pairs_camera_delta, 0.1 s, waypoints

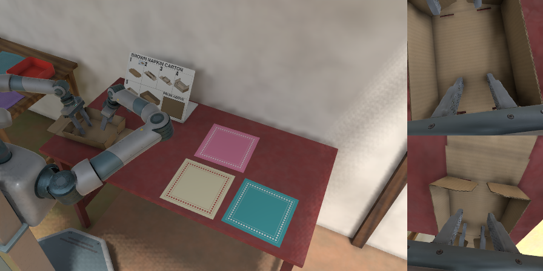R -508 -62 1851, -40 54 74, -36 65 -67, 57. L -638 -41 1927, 30 76 58, -36 65 -67, 55. Base. Camera 2158, 2 -71 -70

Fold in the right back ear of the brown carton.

R: position x=-18 y=+10 z=+12 rotation rx=+2.2 ry=-4.4 rz=+4.5 | L: position x=+1 y=+5 z=+5 rotation rx=+0.3 ry=-0.4 rz=+0.5 | base forward=+0 left=+0 turn_left=+0.1
